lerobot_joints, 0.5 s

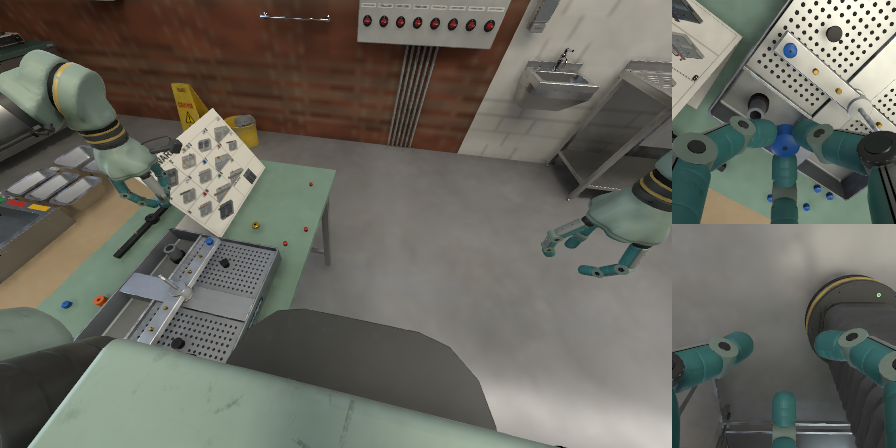R joints 110 70 -101 114 -119 115 35, 411 -382 289, 0 0 -100, -87 50 0, 48, tips 0 -32 147, 28 16 147, -28 16 147. L joints 119 81 -110 105 -125 121 -129, 386 494 287, 0 1 -100, -36 -93 0, 14, tips 0 15 146, 13 -7 146, -14 -7 147. Torso joints 480. Base. Camera 100 15 660, 62 12 -78, 20 -98 0
{"right_j1.pos": 110.0, "right_j2.pos": 70.2, "right_j3.pos": -101.2, "right_j4.pos": 113.7, "right_j5.pos": -119.1, "right_j6.pos": 115.3, "right_j7.pos": 34.7, "right_grip.pos": 34, "right_thumb_x.pos": 0.0, "right_thumb_y.pos": -31.9, "right_thumb_z.pos": 146.8, "right_index_x.pos": 28.0, "right_index_y.pos": 15.7, "right_index_z.pos": 147.0, "right_middle_x.pos": -27.7, "right_middle_y.pos": 16.1, "right_middle_z.pos": 146.9, "left_j1.pos": 118.6, "left_j2.pos": 81.3, "left_j3.pos": -109.5, "left_j4.pos": 104.9, "left_j5.pos": -125.2, "left_j6.pos": 120.6, "left_j7.pos": -129.4, "left_grip.pos": 10, "left_thumb_x.pos": 0.0, "left_thumb_y.pos": 15.3, "left_thumb_z.pos": 146.0, "left_index_x.pos": 12.6, "left_index_y.pos": -6.8, "left_index_z.pos": 146.2, "left_middle_x.pos": -13.6, "left_middle_y.pos": -7.3, "left_middle_z.pos": 146.5, "t1.pos": 479.9, "forward.pos": 0.0, "left.pos": 0.0, "turn_left.pos": 0.0}

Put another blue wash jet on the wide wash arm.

{"right_j1.pos": 110.0, "right_j2.pos": 70.2, "right_j3.pos": -101.2, "right_j4.pos": 113.7, "right_j5.pos": -119.1, "right_j6.pos": 115.3, "right_j7.pos": 34.7, "right_grip.pos": 34, "right_thumb_x.pos": 0.0, "right_thumb_y.pos": -32.3, "right_thumb_z.pos": 146.7, "right_index_x.pos": 28.1, "right_index_y.pos": 15.8, "right_index_z.pos": 147.0, "right_middle_x.pos": -28.5, "right_middle_y.pos": 15.5, "right_middle_z.pos": 146.8, "left_j1.pos": 103.3, "left_j2.pos": 85.3, "left_j3.pos": -110.6, "left_j4.pos": 114.3, "left_j5.pos": -122.8, "left_j6.pos": 99.6, "left_j7.pos": -87.0, "left_grip.pos": 0, "left_thumb_x.pos": -1.0, "left_thumb_y.pos": 2.7, "left_thumb_z.pos": 139.3, "left_index_x.pos": -0.4, "left_index_y.pos": 1.9, "left_index_z.pos": 139.0, "left_middle_x.pos": 0.1, "left_middle_y.pos": 2.0, "left_middle_z.pos": 138.6, "t1.pos": 479.9, "forward.pos": 0.1, "left.pos": -0.1, "turn_left.pos": 0.0}
